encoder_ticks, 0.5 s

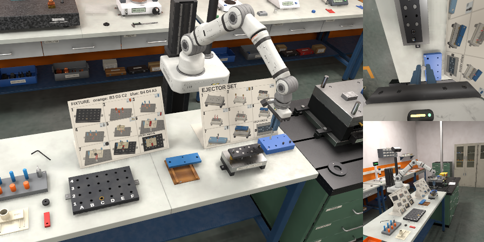R joints -17 43 80 0 56 106, 664 186 182, 0 1 -100, -100 -2 0, 12. Torso joints 562. Base. Camera 1645 -670 1150, -72 29 -63, 32 95 8
1855,2540,2961,2052,2689,3250,12,562,0,0,2048

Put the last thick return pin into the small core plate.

1949,2548,2943,2049,2699,3157,0,562,0,0,2048
